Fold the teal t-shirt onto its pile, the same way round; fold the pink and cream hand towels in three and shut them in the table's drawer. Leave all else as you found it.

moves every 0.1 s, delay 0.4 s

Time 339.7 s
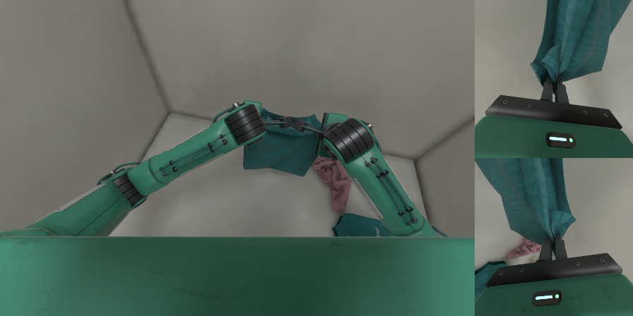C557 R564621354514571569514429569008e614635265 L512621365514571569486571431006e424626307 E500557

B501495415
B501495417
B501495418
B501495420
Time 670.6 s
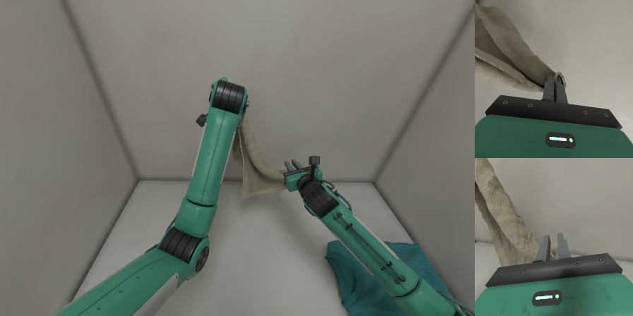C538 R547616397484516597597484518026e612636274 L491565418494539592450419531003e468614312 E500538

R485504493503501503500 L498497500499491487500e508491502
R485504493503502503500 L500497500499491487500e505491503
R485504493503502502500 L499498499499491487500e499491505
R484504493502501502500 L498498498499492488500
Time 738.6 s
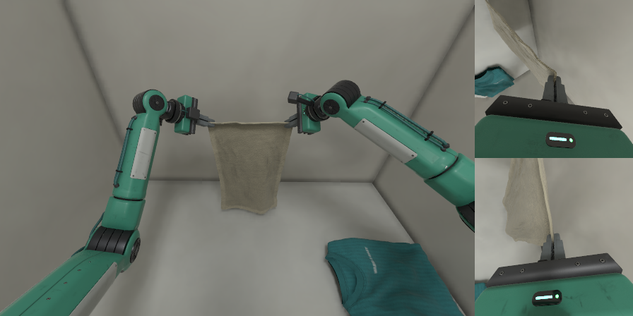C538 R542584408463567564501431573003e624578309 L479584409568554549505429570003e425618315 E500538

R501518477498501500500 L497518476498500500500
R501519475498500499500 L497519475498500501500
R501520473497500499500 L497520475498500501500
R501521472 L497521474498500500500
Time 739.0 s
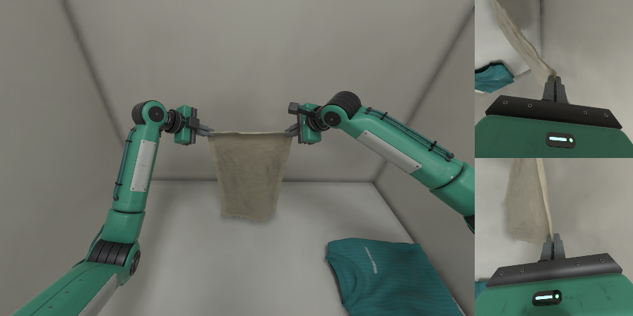C538 R542590403463568563501433574003e627580306 L479589403568555549501433574003e424624309 E500538

R501522472498500500500 L497522473498500500500
R501523472497500499500e510505487 L497523472498500501500
R500522472 L497522473498500501500
R500522473498501499500 L497522473498500501500
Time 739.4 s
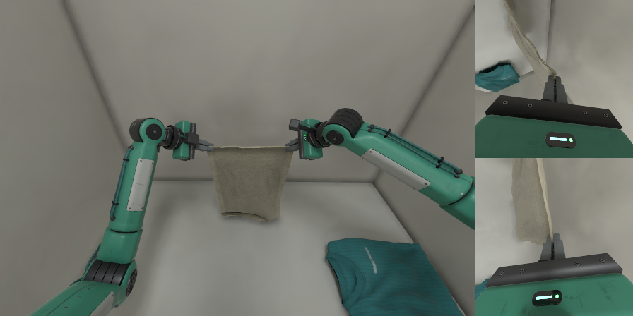C538 R542599392463570561501435576003e632584300 L478599392568557547502436576003e423632302 E500538

R501522473497501500500 L497522474498500500500
R501523473497500500500 L497523474497500500500e500515473
R501523473497500499500 L497523473497500501500
R501524473497500499500 L497523473497500501500
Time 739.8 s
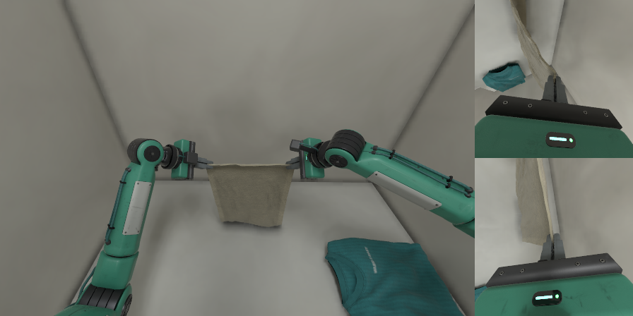C538 R542609380463572558501437578003e636587294 L478609381568558545502438578003e421641291 E500538

R500525472497500499500 L497525472
R500525472497501500500 L497525472498499500500
R501525472497501500500 L497525472497499501500
R501525472497500499500 L497525472497500501500
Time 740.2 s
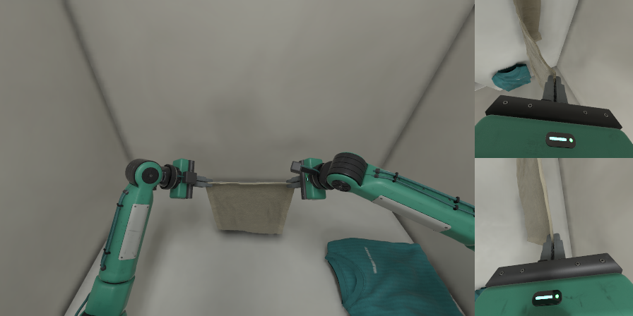C538 R542619369463574556501440580003e639590288 L478619370568560543502441580003e420648279 E500538

R501525472497500499500 L497525472497500501500
R501525472497500499500 L497525473497500500500
R500524472497500499500 L497525473497500500500
R500524472497501499500 L497524472497500501500
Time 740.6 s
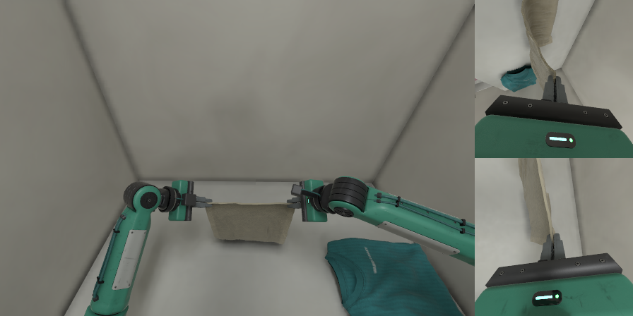C538 R542630358462576553502443582003e642594282 L478630359567561541501444583003e419653265 E500538

R501524473497501500500 L497523473498500501500
R501523473497500500500 L498523473498500501500
R501522473497500499500 L498522473498500501500
R501522474497500499500 L497522474498500500500
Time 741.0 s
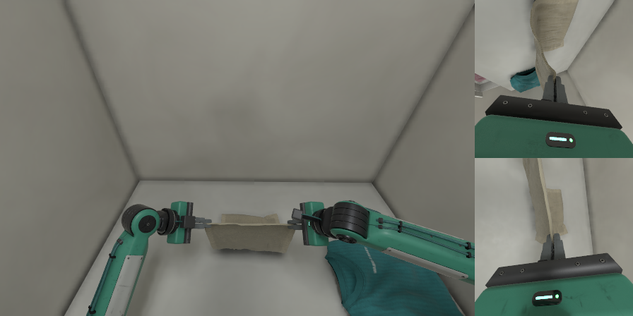C538 R541641346462578550501447585003e644597276 L477641347568563538501447585003e417657251 E500538

R500521474 L497522474498500500500
R500520474498501499500 L497521475498500501500
R501520474498501499500 L497520475498500501500
R501521475498500499500 L497520475498500500500
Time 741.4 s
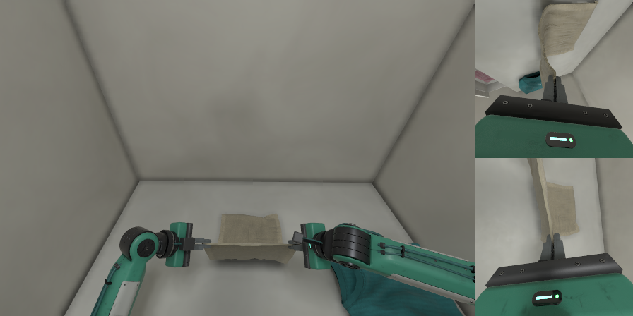C538 R541651335462580547501450587003e645600270 L477651336567565536501450587003e416658237 E500538

R501520475497500499500 L498520475498500500500
R501520475 L498520475498500501500
R501519475498500500500 L497519475498500501500
R501519475498500500500e501503491 L497519475498500501500
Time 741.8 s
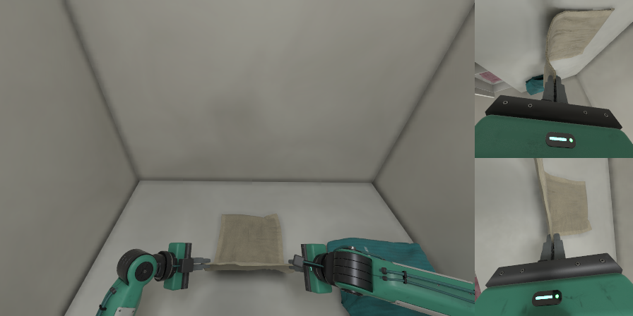C538 R541660325463581545502452588003e646603265 L477661326567566534501453588003e415657223 E500538

R500519475498500499500 L497519476498500501500
R501517477498501499500 L497517478
R501510485 L498510485499500500500
R501504494499500499500 L498504494
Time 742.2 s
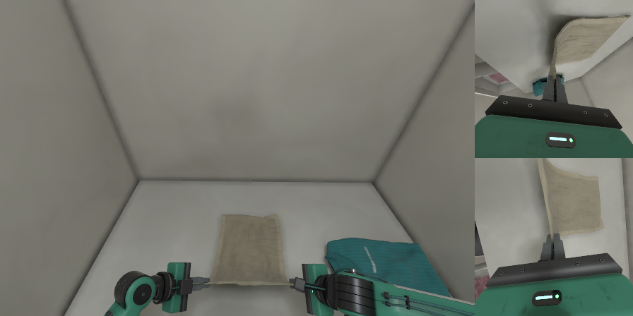C538 R541668316462582542501455589003e647606260 L477668317567567532501455589003e414654211 E500538

hold
hold
hold
R501499498
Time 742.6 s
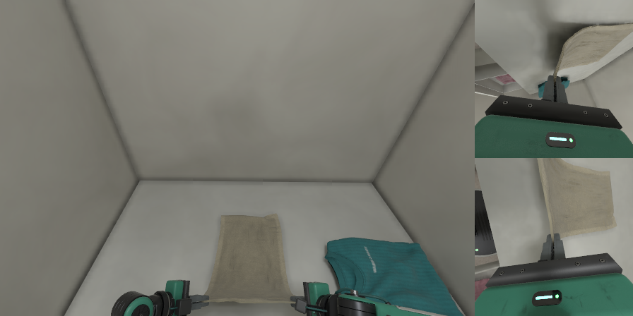C538 R541676307462583540502457590003e647607256 L477676307567567531501458591003e413651202 E500538

hold
hold
E500510
E500533
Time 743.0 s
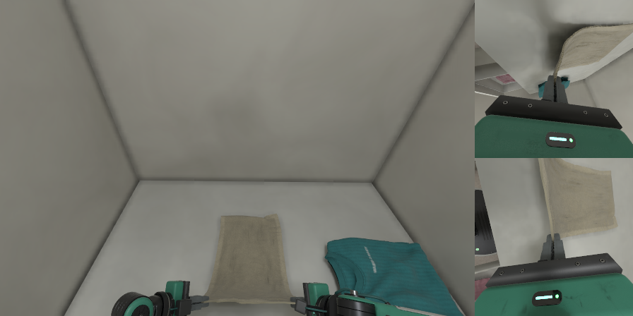C538 R541676306462584540501458591003e647607256 L477676307568567530501458591003e413651202 E500538

E500560
E500574
E500565
hold
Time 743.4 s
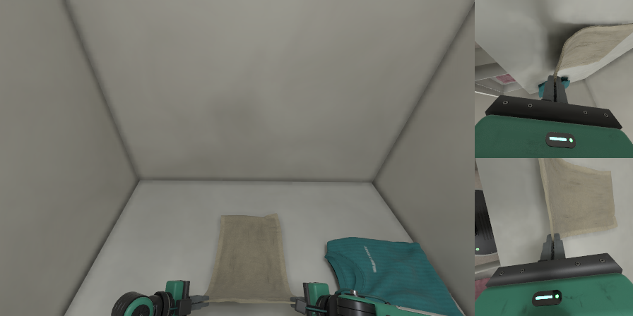C538 R541676306462584540501458591003e647607256 L477676307568567530501458591003e413651202 E500538

hold
hold
hold
hold
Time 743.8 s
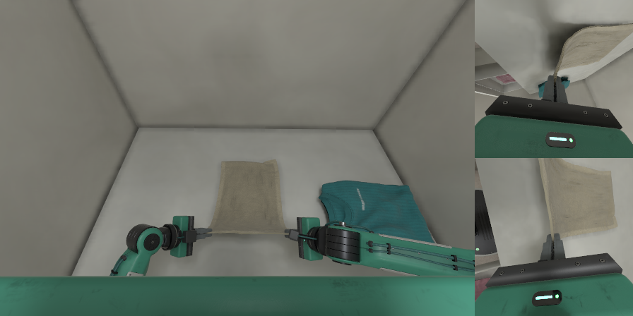C553 R541671310462584540501458591003e647602260 L477671311568567530501458591003e413646205 E500553

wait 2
B497500500
B487500500
B474500500
B467500500
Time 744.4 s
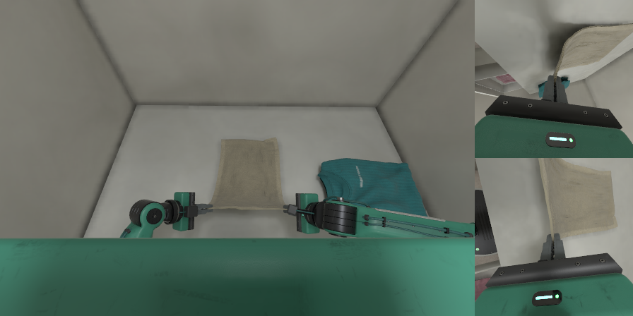C557 R541670311462584540501458591003e647601261 L477670312568567530501458591003e413645206 E500557

B473500500
hold
hold
hold
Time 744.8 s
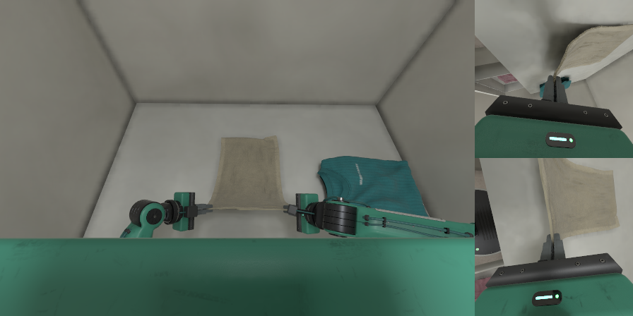C557 R541670309462584539501458591003e647601258 L477670310568567530501458591003e413645203 E500557

hold
hold
hold
hold
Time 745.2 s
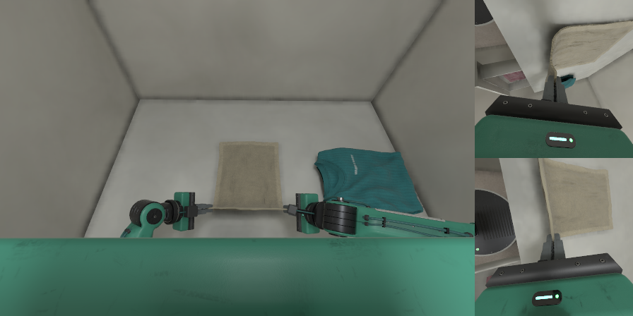C557 R541670312462583540501457590003e647602263 L477670313567567531501457590003e413646209 E500557

hold
hold
hold
R499499499500500500500 L499499499500500500500
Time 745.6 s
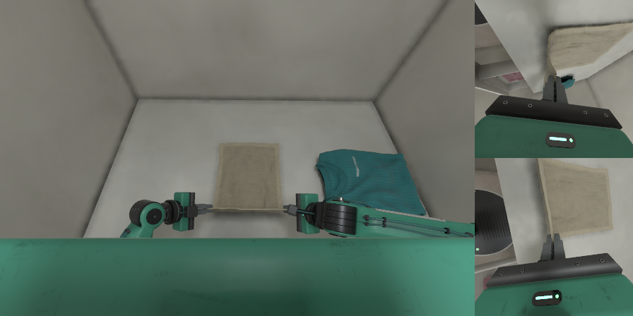C557 R541670310462584540501458591003e647601260 L477670311568567530501458591003e413645205 E500557

hold
R500499498
hold
hold
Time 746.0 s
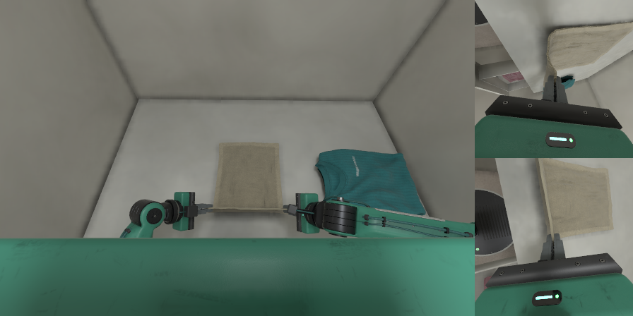C557 R541670311462584540501458591003e647601260 L477670312568567530501458591003e413645206 E500557

R501499507494500499500 L499499507494500501500
R501499514488500499500 L500498514489500501500
R501500520486501499500 L500499519486500500500
R501500521486501499500 L500500521486500500500
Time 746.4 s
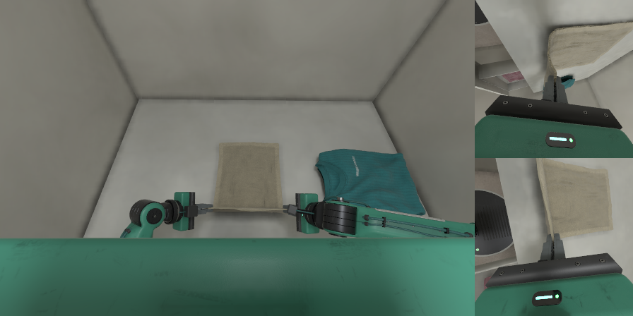C557 R540670311462583540501457590003e647601261 L477670312568567530501458591003e413645206 E500557

R501501522486500499500 L500501522486500501500
R501502523486500500500 L500503523486500501500
R501504526485500500500 L500505526486501500500
R501507527485500500500 L500507528486501500500
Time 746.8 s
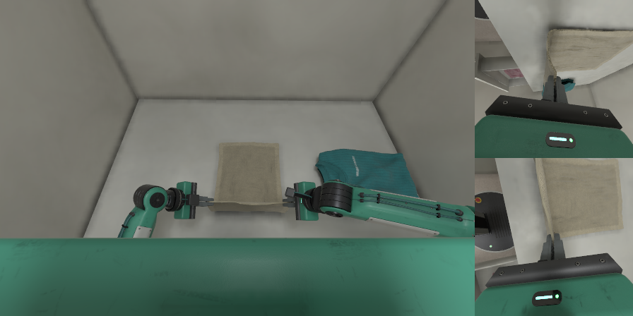C557 R541670317463589526502472596003e645600267 L477670318567571519501473596003e415649217 E500557

R500508528486500500500 L500508528486500501500
R500508527487500499500 L500509526487500501500
R500510525488500499500 L500511525488500500500
R500512523488500500500 L500512524488500500500
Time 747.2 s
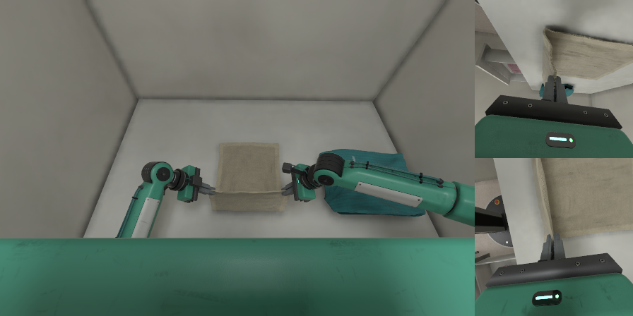C557 R541672328462592506502494600003e641599278 L478672329567574504502494600003e417652236 E500557

R501514523488500500500 L500514524488500500500
R501516523489500500500 L500517523489500501500
R500518522489500500500 L500518521489500501500
R500518518489500499500 L500517518489500500500
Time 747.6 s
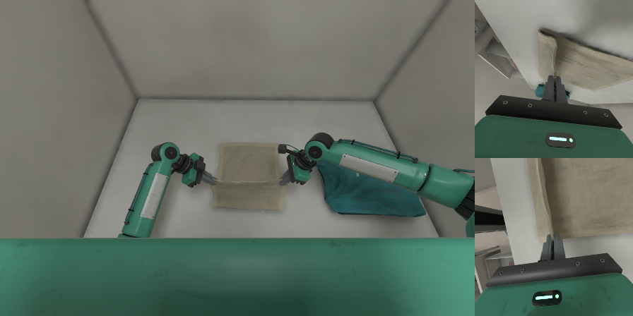C557 R542676338462592490501511599003e633602288 L478676339567574490502511599003e421652254 E500557

R500517515491500499500 L500516515491500500500
R500516513492500499500 L499516513492500501500
R500515511493500500500 L499516511493499501500
R500515510493500500500 L500515510493499500500
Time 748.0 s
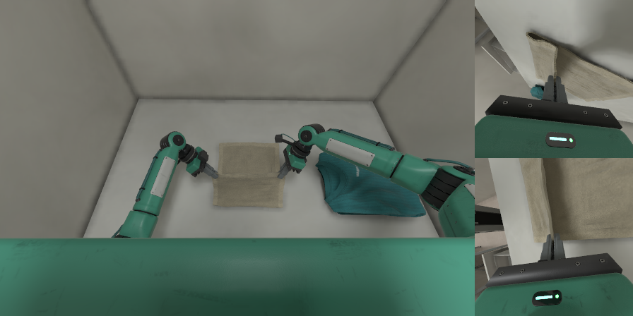C557 R542684349462588472501531595003e623607297 L479684350567571476502531595003e425648269 E500557

R500515508493500499500 L500515508493500500500
R499514506493500499500 L499514506493500501500
R500509503 L499509503496500501500
R500502500
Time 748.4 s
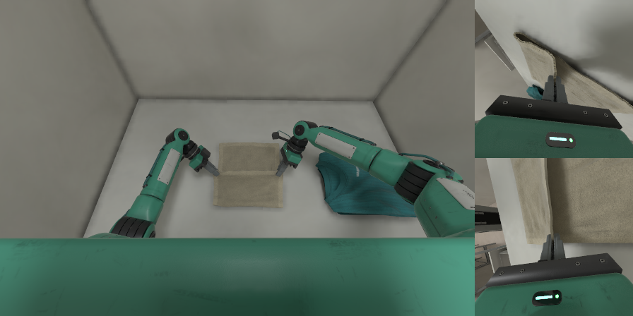C557 R542691354462584462501541591003e612610303 L479691355566568468501542591003e428644281 E500557

L500498498500500500500
hold
L499499499
hold
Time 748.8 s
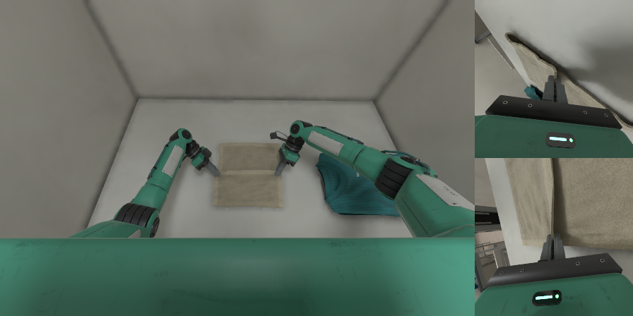C557 R542697357462580454501550587003e603613307 L480697358566564462501550587003e431640288 E500557

R499499500499500500500
L499499500
R500499499
L499499499
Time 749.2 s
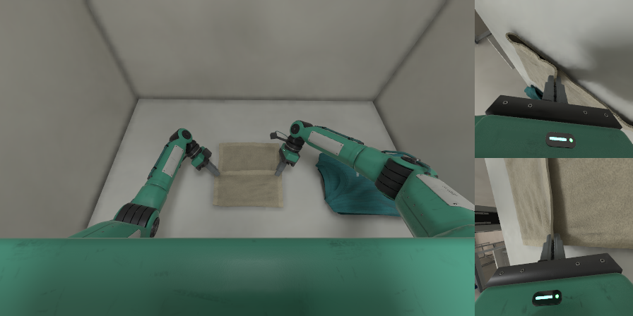C557 R542697358462581455501549587003e603613307 L479697359566564462501550587003e431640289 E500557

hold
hold
hold
R500499499500500500510 L499499499500500500510
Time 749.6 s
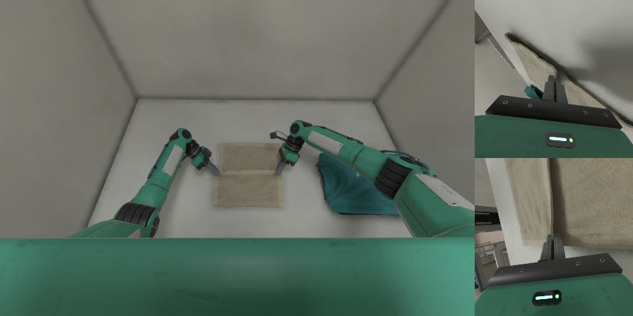C557 R542697358462580454501550587003e602613308 L479697359566564462501550587003e431640289 E500557

R500499499500500500507 L499499499500500500507
hold
R499498499
hold
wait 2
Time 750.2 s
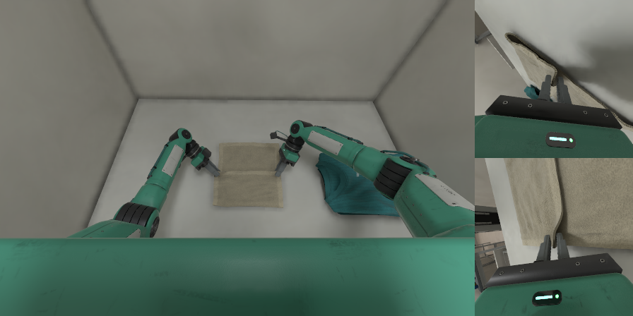C557 R542697358462580454501550587010e602613307 L479697359566564462501550587012e431640289 E500557

hold
hold
hold
hold
L500499499
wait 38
R500499499500500500509 L500498499500500500509
R500498500 L500498500
R499498501501500500512 L500498501500500500510
R499497501 L499498501
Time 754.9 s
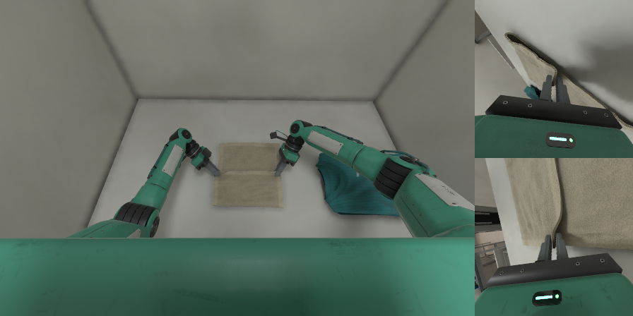C557 R542697358462580454501550587010e602613308 L479697359566564462501550587010e431640289 E500557

R501495502 L497495502
R504491505e499493506 L493492504
R507486507 L487489506
R509481510 L482485508
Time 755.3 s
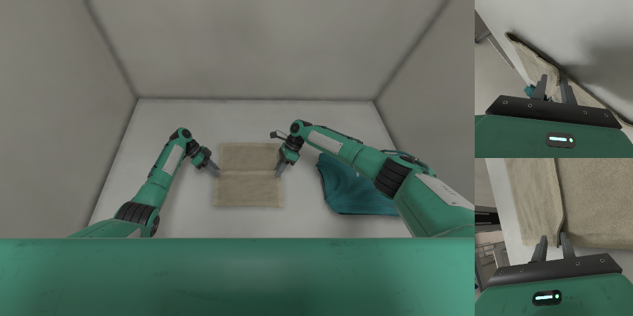C557 R542697358462580454501550587028e602613308 L479697359566564462501550586028e431640290 E500557

R509479511 L482483509
R508479512 L485483510
R506483513502500499500 L490485511502501502500
R503487514505499496500 L495488512506502507500
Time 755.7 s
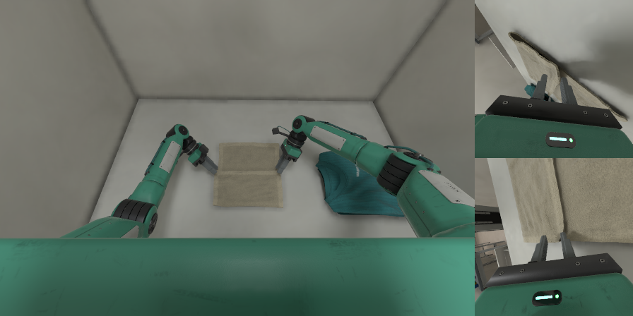C557 R545692361462581455501550587028e603611309 L475693362566564462501550586028e429639291 E500557

R501488514507499494503 L498490512508503511500
R501489514508499493500 L498490513508503512500
R502490515509498494500 L498490514508503512503
R501490516509498494500 L499491515509503512500
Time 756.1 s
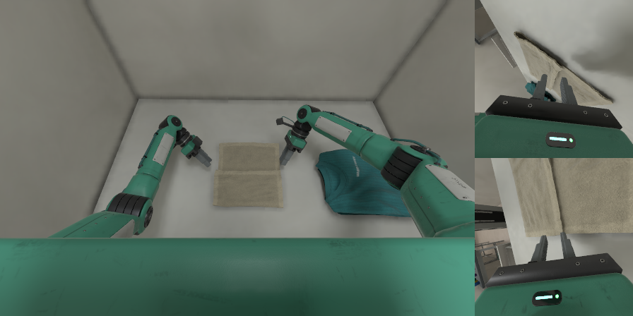C557 R548685366462581456501549587028e605607311 L470687366565566462501549587028e426636294 E500557

R500490516509498494500 L501491516509504511500
R500490518509498494500e494488511 L502490517508504511500
R500491517508499493503 L503490518508503512500
R499491518508499493500 L504490519509503512500
